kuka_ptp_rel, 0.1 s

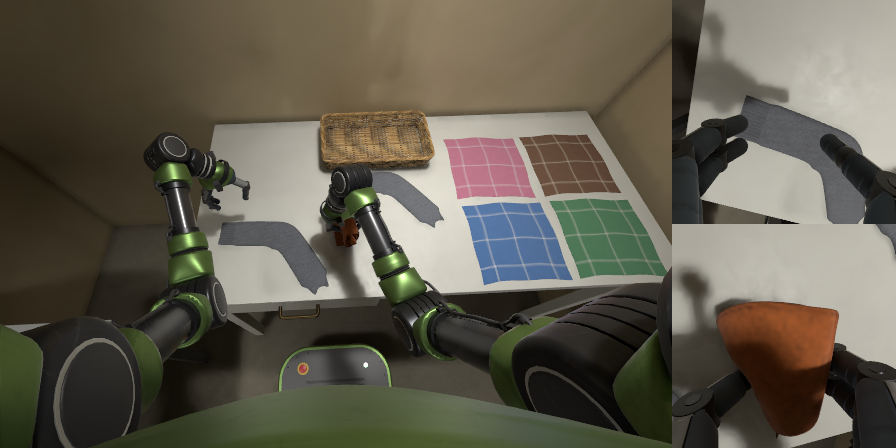R joints -20 12 91 22 -98 103, 510 -62 864, 6 -30 -95, 19 -93 30, 28, tips 0 -21 145, 12 24 147, -12 23 146. L joints 15 20 89 42 -104 102, 583 281 927, 0 0 -100, 25 -97 0, 65, tips 0 42 146, 12 -40 147, -12 -40 147. Torso joints 677. Base. Head -3 62. Camera 98 -2 1663, 47 -3 -88, -5 -100 0

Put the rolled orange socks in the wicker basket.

R: PTP_REL {A1 -1.34, A2 0.22, A3 0.29, A4 -2.49, A5 -0.25, A6 1.61}
R: GRIP(27.0)
L: GRIP(65.2)
